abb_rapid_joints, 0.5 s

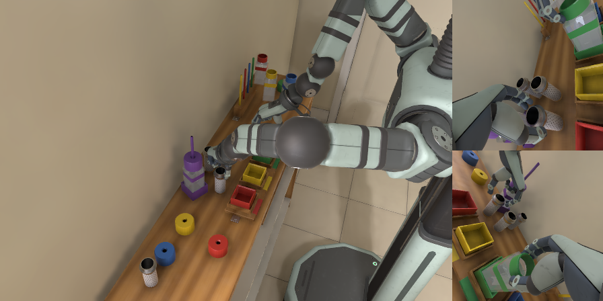R joints 139 -11 37 122 28 19 14, 443 -5 133, 2 -2 -100, 97 26 1, 34, tips 13 14 104, 20 60 105, 4 61 105, -8 36 47. L joints 119 40 34 107 16 4 -67, 523 172 96, 1 1 -100, -77 64 0, 43, tips 12 -12 105, 20 -67 106, 5 -67 105, -8 -34 56. Torso joints 788. Base. Camera 245 875 875, 26 -69 -68, -93 -37 2
T_ROB_R: MoveAbsJ [138.6,-10.8,36.8,122.3,28.0,19.3,14.3], vmax, fine, tool0;
T_ROB_R: g_MoveTo 34.0;
T_ROB_R: Set_thumb [12.8,14.1,104.4];
T_ROB_R: Set_index [20.2,60.1,104.6];
T_ROB_R: Set_middle [4.1,61.1,104.5];
T_ROB_R: Set_ring [-8.4,36.0,46.7];
T_ROB_L: MoveAbsJ [119.1,39.9,34.4,107.0,15.7,3.6,-67.5], vmax, fine, tool0;
T_ROB_L: g_MoveTo 42.9;
T_ROB_L: Set_thumb [12.4,-11.6,104.5];
T_ROB_L: Set_index [19.7,-66.8,105.6];
T_ROB_L: Set_middle [5.0,-67.5,105.3];
T_ROB_L: Set_ring [-8.3,-34.1,55.5];
Set_torso [788.3];
Set_base [0.0,0.0,0.0];

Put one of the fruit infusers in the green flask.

T_ROB_R: MoveAbsJ [136.5,-11.3,35.8,121.4,27.5,20.1,13.7], vmax, fine, tool0;
T_ROB_R: g_MoveTo 19.2;
T_ROB_R: Set_thumb [14.9,41.9,96.6];
T_ROB_R: Set_index [18.4,48.1,101.9];
T_ROB_R: Set_middle [4.3,47.6,100.1];
T_ROB_R: Set_ring [-8.4,35.9,47.0];
T_ROB_L: MoveAbsJ [118.8,39.6,34.6,106.1,15.7,2.9,-67.4], vmax, fine, tool0;
T_ROB_L: g_MoveTo 43.1;
T_ROB_L: Set_thumb [12.6,-11.9,104.5];
T_ROB_L: Set_index [19.7,-65.9,105.5];
T_ROB_L: Set_middle [4.9,-67.6,105.3];
T_ROB_L: Set_ring [-8.3,-33.3,55.1];
Set_torso [787.0];
Set_base [-0.1,0.2,0.0];
